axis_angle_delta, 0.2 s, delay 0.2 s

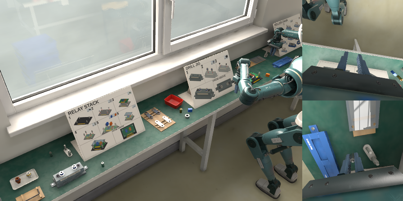R 537 -464 51, 1 1 -100, 100 5 1, 12. L 302 321 131, -1 1 -100, 6 100 0, 28. Base. Camera -556 1715 1229, 63 -48 -61, -61 -79 0

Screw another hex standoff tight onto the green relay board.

right position: -1.0 6.3 4.9; rotation: 0.00 -0.01 1.00 22.2; gripper: 0.0
left position: 0.0 0.0 0.0
base: 0.0 0.0 0.0
